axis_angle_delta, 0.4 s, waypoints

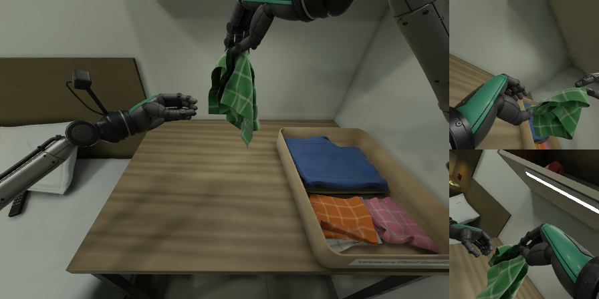R 541 -25 1205, 36 36 -86, 72 49 50, 0, tips 19 52 120, 24 62 127, 4 47 122, -12 49 122, -27 50 109. L 546 83 1083, 3 -100 -7, -100 -3 1, 31, tips 15 -24 124, 21 -70 125, 4 -70 125, -13 -71 122, -27 -73 109. Base. Head 0 32. Camera 154 0 1284, 76 0 -65, 0 -100 0

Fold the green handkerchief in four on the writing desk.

right position: 0.0 0.0 0.0; thumb: 0.1 2.2 -1.4; index: -0.5 -2.7 -1.1; middle: 0.0 -0.2 -0.1; ring: 0.0 0.0 0.0; little: 0.0 0.0 0.0
left position: 0.0 -0.4 0.0; gripper: 3.1; thumb: 0.0 0.0 0.0; index: 0.0 0.0 0.0; middle: 0.0 -0.1 0.0; ring: 0.0 0.1 0.0; little: 0.0 0.0 0.0
base: 0.0 0.0 0.0
